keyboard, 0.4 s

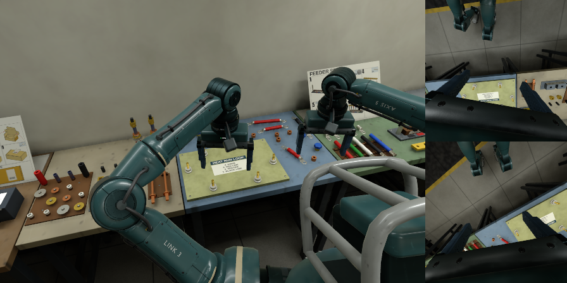R 282 488 559, 0 100 0, -99 0 12, 110. L 9 471 500, 0 100 0, -99 0 12, 110. Base. Camera 822, -3 62 79, 100 6 0

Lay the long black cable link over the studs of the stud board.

B 62 -19 5.0
